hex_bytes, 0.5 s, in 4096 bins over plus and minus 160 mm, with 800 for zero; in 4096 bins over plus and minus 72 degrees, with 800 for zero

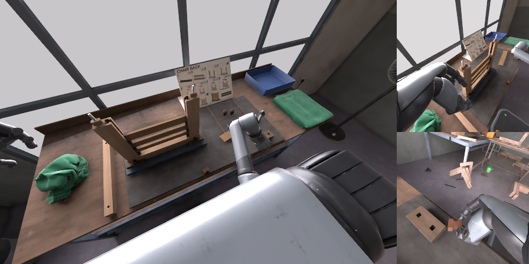R 352 657 385, 20 91 36, 63 16 -76, 6, tips 16 31 123, 25 62 124, 6 44 64, -13 42 57. L -420 279 135, 46 88 -13, -9 -10 -99, 18, tips 17 -22 124, 26 -71 125, 6 -44 75, -13 -40 67. Base. Head -24 55. Camera 741, 0 82 57, 100 0 0

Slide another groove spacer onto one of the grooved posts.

61F59857EAF46C9611FFF81280580C80080080080080D7F47FD8177EE70785086F800800800CDC800800800800800800800800800800800800800800800800800
